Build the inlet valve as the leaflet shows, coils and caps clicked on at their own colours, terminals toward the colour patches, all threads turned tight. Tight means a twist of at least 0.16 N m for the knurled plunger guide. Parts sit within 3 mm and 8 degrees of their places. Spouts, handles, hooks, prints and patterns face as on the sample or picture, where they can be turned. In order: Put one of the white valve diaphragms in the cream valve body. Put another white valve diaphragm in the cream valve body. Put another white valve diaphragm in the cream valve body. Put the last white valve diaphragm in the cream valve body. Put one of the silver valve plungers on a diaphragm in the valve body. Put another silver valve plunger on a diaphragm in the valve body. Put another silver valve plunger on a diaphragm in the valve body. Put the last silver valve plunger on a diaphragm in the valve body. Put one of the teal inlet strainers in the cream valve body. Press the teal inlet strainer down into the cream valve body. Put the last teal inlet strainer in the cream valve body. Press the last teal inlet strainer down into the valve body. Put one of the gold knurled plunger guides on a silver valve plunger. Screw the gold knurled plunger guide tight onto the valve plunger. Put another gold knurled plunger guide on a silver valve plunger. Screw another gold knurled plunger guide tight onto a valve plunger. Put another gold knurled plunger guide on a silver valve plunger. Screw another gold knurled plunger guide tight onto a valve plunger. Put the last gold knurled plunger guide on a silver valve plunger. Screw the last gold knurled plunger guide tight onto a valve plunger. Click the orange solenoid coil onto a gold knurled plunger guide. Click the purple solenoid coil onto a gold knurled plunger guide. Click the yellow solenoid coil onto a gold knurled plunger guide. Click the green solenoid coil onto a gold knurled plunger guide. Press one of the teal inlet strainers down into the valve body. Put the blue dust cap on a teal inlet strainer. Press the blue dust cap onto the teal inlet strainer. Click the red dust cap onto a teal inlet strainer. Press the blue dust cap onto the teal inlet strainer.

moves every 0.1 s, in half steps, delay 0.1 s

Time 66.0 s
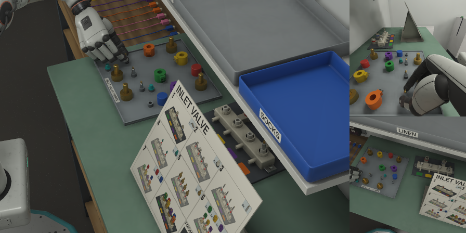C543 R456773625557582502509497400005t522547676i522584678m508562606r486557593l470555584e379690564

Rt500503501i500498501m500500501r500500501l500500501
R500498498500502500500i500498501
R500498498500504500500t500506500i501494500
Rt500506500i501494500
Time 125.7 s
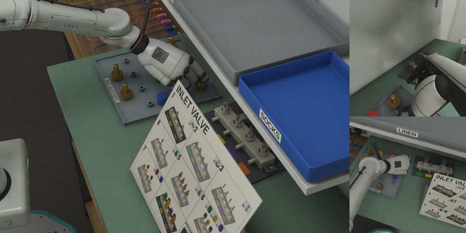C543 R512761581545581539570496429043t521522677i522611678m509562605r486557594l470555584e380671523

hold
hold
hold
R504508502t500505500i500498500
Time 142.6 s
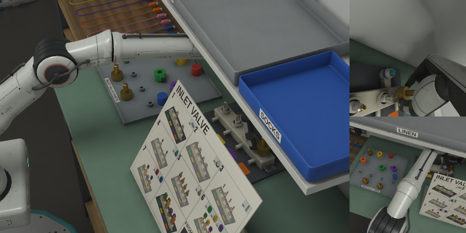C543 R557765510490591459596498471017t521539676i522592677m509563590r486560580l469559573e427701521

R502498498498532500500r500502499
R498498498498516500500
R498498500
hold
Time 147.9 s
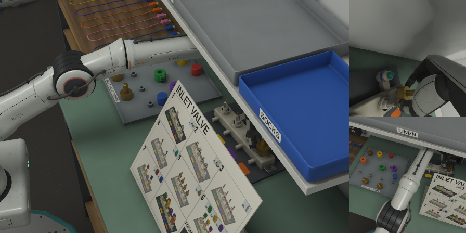C543 R557765510483589459591498458019t520538677i522593678m509564589r485561579l469559572e436714524

R492498502492450502500t500496500i500504500m500500501r500500501l500500501
R492498502492444500500t500496500i500505500m500499507r500499502l500499502
R490498502492444500500t501498500m500497510r500497508l501497507
R490500500494452498500t501500500m500498511r500498505l502496507
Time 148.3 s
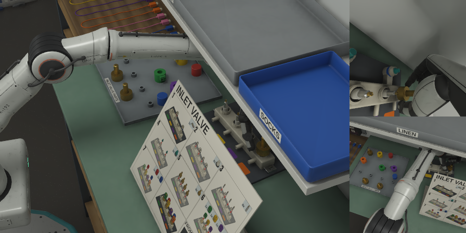C543 R557765510499586448600498496025t520533677i522598678m509563594r486560581l468558574e425698521

R494500498496468498500m499500507r501496506l501498507
R496498498500484498500m499500503r501497505l501500505
Rm500501503r500498504l500501504
Rr500500503l501500502
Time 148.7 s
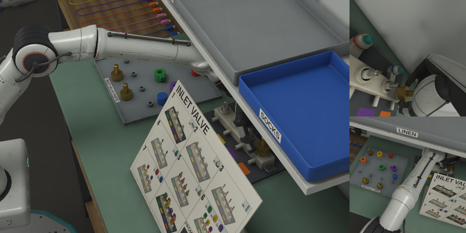C543 R557765510510584447599498516025t521534677i522599678m509561603r486555591l470556583e418690518

Rr500501502l500500502
Rr500501502
hold
R500498498r499501501
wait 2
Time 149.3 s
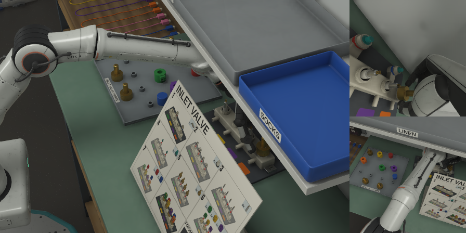C543 R557765510510584447599498516025t521534677i522599678m509562605r486557593l469556585e418690518

hold
Rt500503500i499496500
Rt500505500i499494500
Rt500505500i500493500
R498498498498498500500t500505500i500493500
R498498498498496500500t500499500i500493500
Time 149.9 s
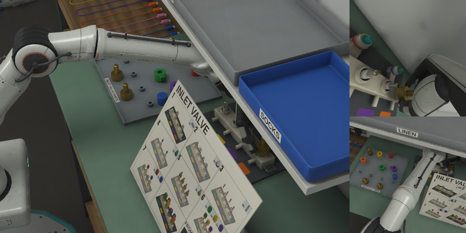C543 R557765510510584447599498516019t521538677i521594679m509562605r486557593l469556585e418690518

R498498500500500500500t500503499i500495498l501500499
R500498498504518500500t501511497i502489496m500500497r500501497l501500497
R504498498508536500500t501518495i503483494m500499495r500500496l501501496
R504496498510548500500t502519495i503480494m500500495r500500496l501501496
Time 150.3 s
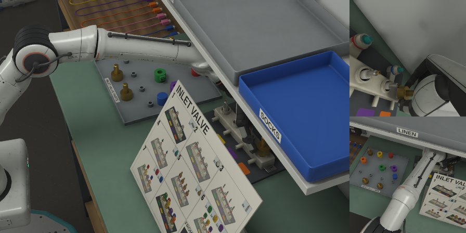C543 R557765510508584447599498512016t521539676i522591678m509562604r486557593l470556584e419691518

R506496498510556500500m500500495r500500496l501501496
R506496496510556498500m500500496r500501496l501501497
R504496496508550498500i503482495m500500496r500501496l500501497
R502496496506542498500m500500496r500501496l500501497
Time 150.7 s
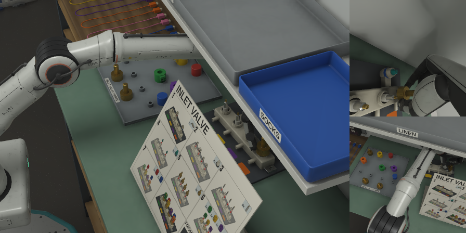C543 R557765509490589455596497473015t521539676i522590678m509562598r486557587l470557579e429704522

R500496498504528498500m500500496r500501496l500501497
Ri502483495m500500496r500501496l500501497
Rm500501496l500501497
Rr499502498
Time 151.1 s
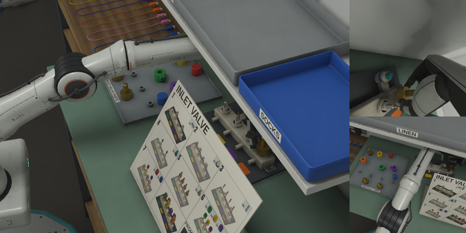C543 R558765509482591462588497453015t521539676i522590678m510562592r486559582l469559575e436716524

Rt503518496i502484496
Rt501508498i501493498r500501500
R498498500500502500500t500499500i501500500m500499501r501499501l500500501
R498498502494490502500t500499500i500501500
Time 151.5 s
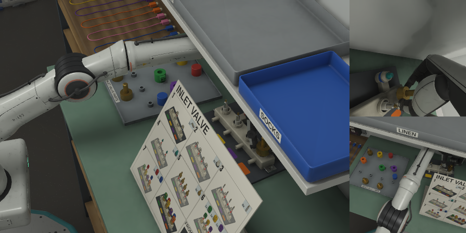C543 R558765509482590461588497453016t521539676i522590678m510563590r486560580l469559573e436716524

R496498504486470507500t500499500i500501500
R494500506480456507500t500498500i500502500
R492502506478448505500t500496500i500503500
R490502506476444505500t500495500i499506500m500499507r499500504l500499502
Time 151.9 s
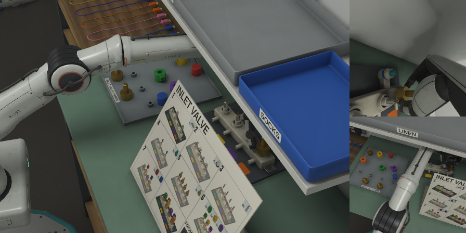C543 R558765510489584447597498476020t521536677i522593678m510562591r487559581l468559574e429704524

R488502505474440501500t500497500m499500509r499499506l502496505
R488504503472438497500t501501500m499500509r500499504l501498504
R486504503474440495500m499500507r500497505l502497505
R486504501480448495500r500498505l501498504
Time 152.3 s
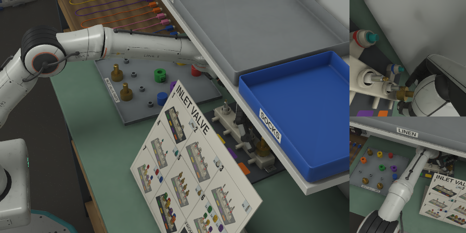C543 R557765510512572432599498515026t521533677i521599678m509562599r486558586l469556578e419692522

R488504499486462495500m500500503l501499504
Rm500501502r500500503
R496502498500496500500m500501502r500501502l500501502
Rr500501502
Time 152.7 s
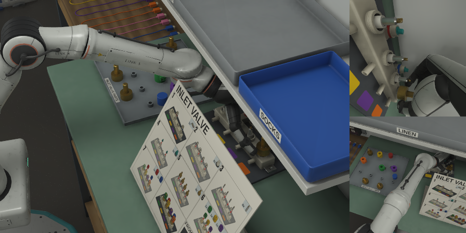C543 R557766510534563430590499543024t521534677i521599679m509561604r486556592l470555583e411685519

R498498498
Rt500504500i500494499l500500501
Rt500505500i500493499
R498500498500498500500i500494500
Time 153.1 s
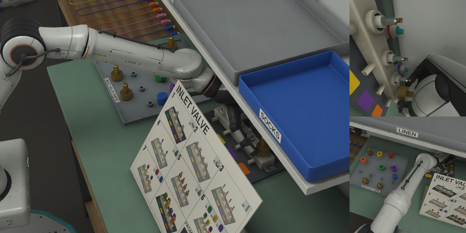C543 R557766510533564430590499543023t522535677i521598678m509562605r486557593l470555584e411685518

Rt500504500i500496500
R498498498500498500500t500499500i500496500
R498498498502498500500t500504499i500495499l501500499
R500496498504504500500t501511497i502489497m500500496r500501496l501501497
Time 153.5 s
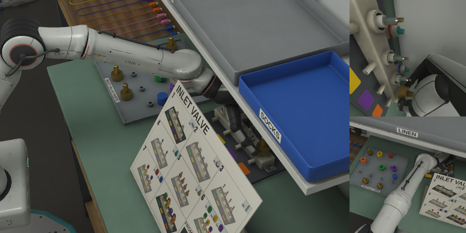C543 R556766510534564431590499544017t521538677i522593678m509562605r486557594l470555585e411685518

R504494498510520504500t501518495i502482494r500500496l501501496
R508494498516540505500t501518496i502482495m500500495r500500496l501501496
R510492498524554505500m500500495r500500496l501501496
R510492496528562503500t502518495r500500496
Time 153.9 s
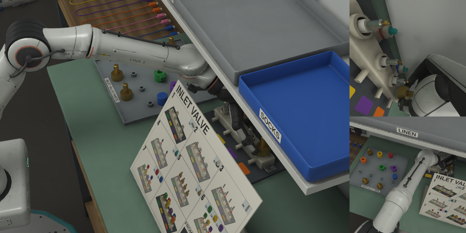C543 R557766510522570432596498529015t521540676i522590678m509562601r486557589l470556581e415688520

R508492494528562501500t502519495m500500496r500501496l500501497
R506494492524556497500m500500496r500501496l500500497
R506494492524556495500m500500496r499501496l500501497
R504496492520550493500m500500496r499501496l500501497
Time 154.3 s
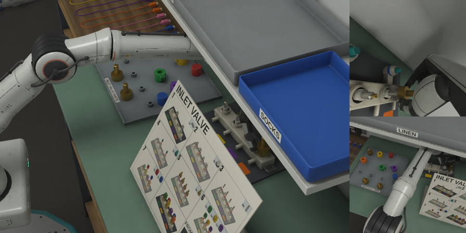C543 R557766510493583445599498484015t521540676i522590678m509562595r486558584l470557576e427702523

R502496492516544493500m500500496
R500496494510528496500m500501497r500502498l500501498
hold
hold
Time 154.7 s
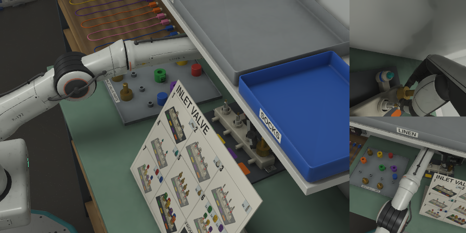C543 R557765510482591462588498453015t520540676i521590678m509563590r486559580l469559573e437716524

Rm500501499r499502499
Rt503516496i502486496
Rt501507499i501494499r500500499
Rt500499500i500501500m500499501r501499500
R498498500494488502500t500499500i500501500
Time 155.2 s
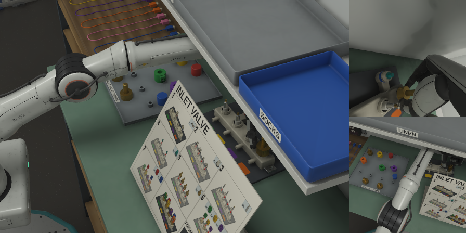C543 R557765510482590461588498453017t521539676i521591678m509564589r486561579l469559572e437716525

R496500504486470505500t500499500i500501500
R494500506480456507500t500499500i500502500
R492502506476446505500t500496500i500505500m500500501r499500501l500500501
R492502504476444503500t500495500i500507500m500499507r500497504l500499502
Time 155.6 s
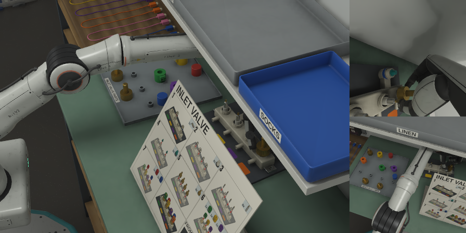C543 R557765510487585449596498472020t521537677i521593678m509563590r487560580l469559572e431707524

R488502505474440501500i500504500m500499506r500498508l501497507
R486502505474438497500t501500500m500500509r500499506l502496506
R486504503476440495500m500500504r500499503l501498507
R486504501480448495500t500502500m500500503r500500503l500500505
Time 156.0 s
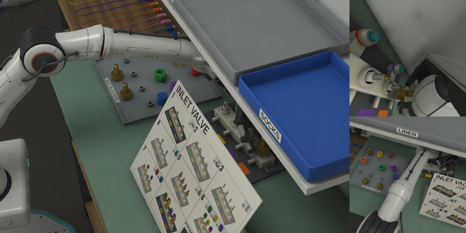C543 R557765510513572432599498516027t521532677i521599678m509562597r486558587l470556578e419692522

R490504498486464495500t500501500m499500503r500500503l500501504
R494502500494482496500r500500503l500500503
R498502500500496500500m500500503r499500503
R498500498m500500503r499500503
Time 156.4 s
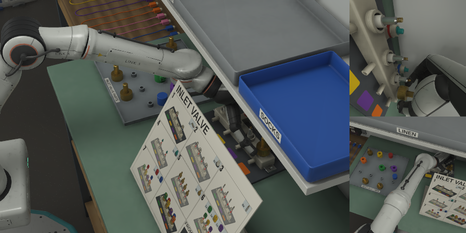C543 R557766510534563430590499543025t521534677i522599678m509562602r486557591l469556584e411685518

Rm500500503l501500500
hold
Rt500503500i500497500
R498496498t500505500i500494500
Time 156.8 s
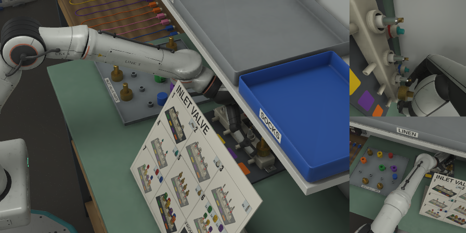C543 R557766510534564431590499543025t521534677i522599678m509561605r486557593l470556585e411685518

Rt500505500
Rt500505500i500494500
R500498500t500499500i500494500
Rt500501499i500498499
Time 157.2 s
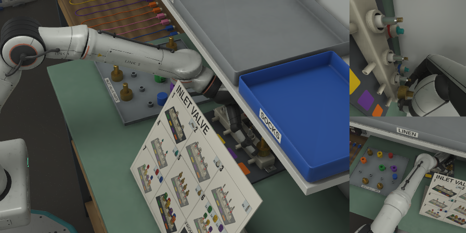C543 R556766510534564431590499543017t522539677i522593679m509561605r486557593l470556585e411685518

Rt500509498i500493498m500500499r500500499l500500499
Rt501517496i501487496m500500495r500500496l501500496
Rt501521495i502482495
R498496500500498500500m500500495r500500496l501501496
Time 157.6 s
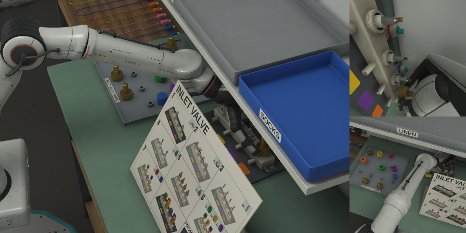C543 R557766510533564431590499543015t522539676i521591678m509562602r486557590l470556582e411685518

Rm500500495r500501496l501501496
R498498498500498500500r500501496
Rm500500496r500501496l500501497
R502494498508512502500m500500496r500501496l500501497
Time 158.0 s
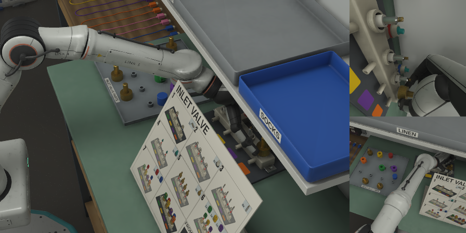C543 R557766510534564431590499544015t521540677i521591678m509562597r486558586l470557578e411685518

R506494498516532503500
R510492498522550505500m500500496r500501497l500501497
R512492495526560505500
R510492494528564503500i503483495m500501497r499502498l500501498
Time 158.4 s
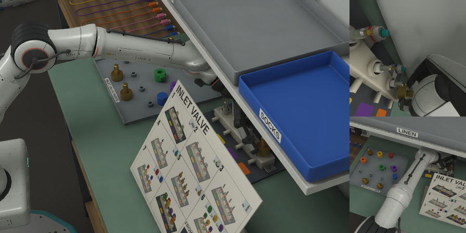C543 R557766510513574434598498517015t521540677i521590678m509562591r486559581l469558574e417690520

R508492494526560499500
R506494492524556495500
R504494492522552493500
R504494492520548493500
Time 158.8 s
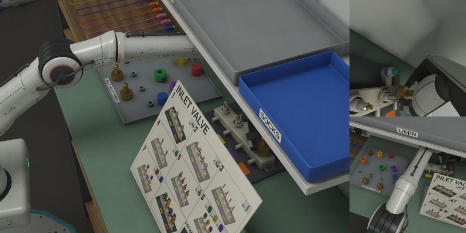C543 R557765510488586450596497473016t520540677i522590678m509563589r485560580l469559573e429704524

R502496494514536493500
hold
R498498500500504500500t505520495m500501500r500501499
R498498500
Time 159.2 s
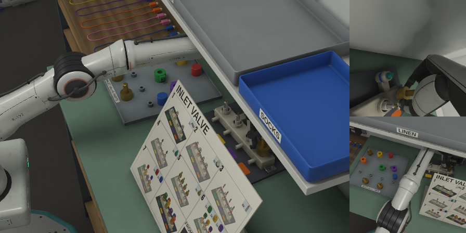C543 R558765510482590461588497453016t519539677i522590678m509563589r485560580l469559573e436716524

hold
Rt502512498i501491498
R498498500500502500500t500501500i500499500
R498498500496494500500t500499500i500501500
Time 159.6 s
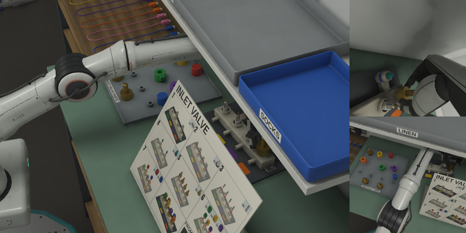C543 R557765510482590461588497453017t520539677i522591678m509564589r486561580l469559573e437716525

R496500502490476504500t500499500i500501500
R494500504484460507500t500499500i500502500
R494500506478450505500t499498500i500502500
R492502506476446503500t500496499i500506499m500500503r500499502l500499502
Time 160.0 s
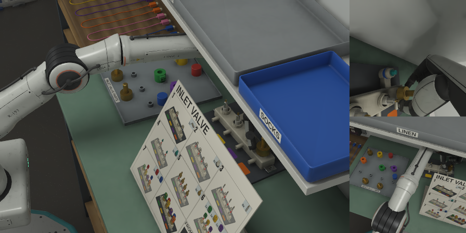C543 R557765510488585449596498473021t520536677i522593678m509564589r486561580l469559573e432709524

R490502504474442501500t501496499i500505500m500498510r500497509l501497507
R488502503472438499500t501499499m500497511r500499507l500499506
R486504503472438497500t501501500m499499510r500499503l501499503
R486504501478446495500m499500506r500500503l501500502
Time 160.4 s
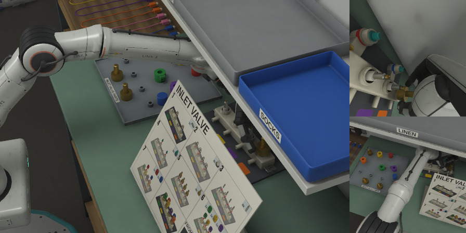C543 R557765510518570431597499524025t521533676i522599678m509561601r486559587l469557579e417690521

R488504501484458495500l501500502
R492502498492476496500i499500500m500501502r500501504l500500502
Rr500500503l500500502
R498500498r500500503l500500502
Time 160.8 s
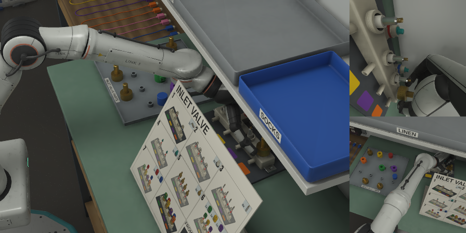C543 R557766510534563430590499543025t521534676i522599678m509562605r486559591l469557581e412685519

R498498498502500500500r500499502l501500502
hold
Rr500499501l501499501
Rt501502500i500496500l500499501
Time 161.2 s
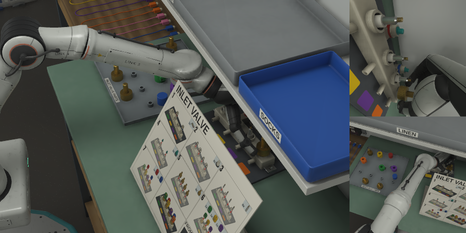C543 R557766510534564431590499543025t521534676i521599678m509562605r486558593l470557583e411685518

Rt501504500i500494500l500499501
R498498500t500504500i500494499
Rt500504500i500494499
Rt500499500i500495500
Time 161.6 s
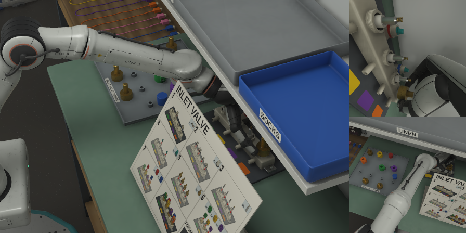C543 R557766510534564431590499543019t521537677i522594678m509562605r486557594l469555584e411685518

Ri499500500
Rt500507499i500495499m500500499r500500499l501500499
Rt501514497i502488496m500500495r500500496l501501496
Rt502519495i503483495
Rm500500495r500500496l501501496
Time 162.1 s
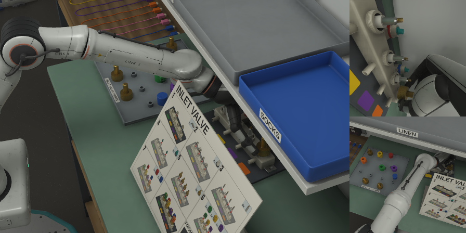C543 R557766510534564431590499543017t521539676i522591678m509562603r486557592l470556583e411685518

R498498500500498500500t501518495i502483495m500500496r500500496l501501497
R498498500500496500500t501518496m500500496r500500496l501501497
R498498498502500500500m500500496r500501496l500501497
R502496498508516504500m500500496r500501496l500501497
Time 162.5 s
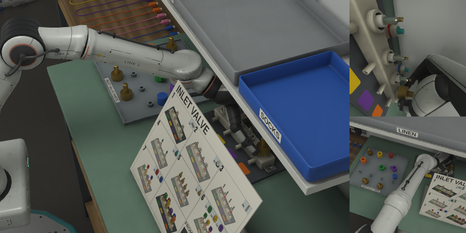C543 R557766510535564431590499544016t521540676i522591677m509562597r486557587l470557578e411685518

R506494498514534505500m500500496r500501496l500501497
R510492498522550505500m500500496r499501496l500501497
R512492495528562505500
R510492494528562501500m500501497r499502498
